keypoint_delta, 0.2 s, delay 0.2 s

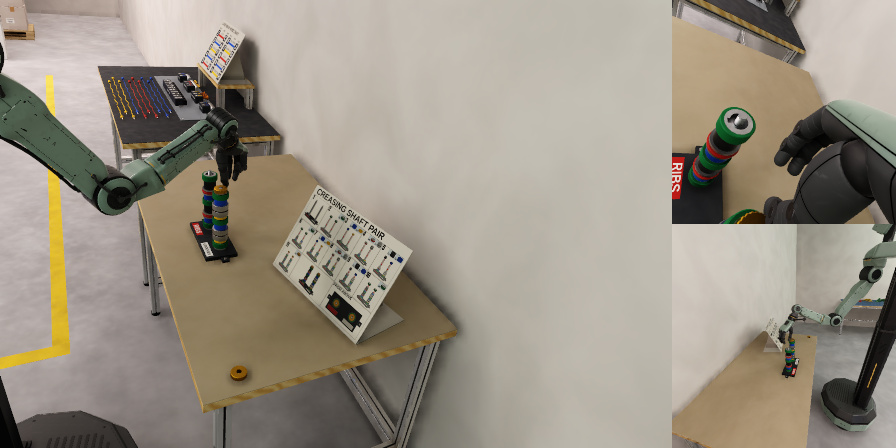R -255 705 1395, 0 100 0, 13 0 99, 37, tips 20 35 147, 30 91 150, 9 92 150, -13 48 80. Base. Camera 947, 7 51 86, 99 -13 0

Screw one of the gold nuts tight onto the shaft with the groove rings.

R500501480513500484488499518t496482501i500500500r500501499 B500500500
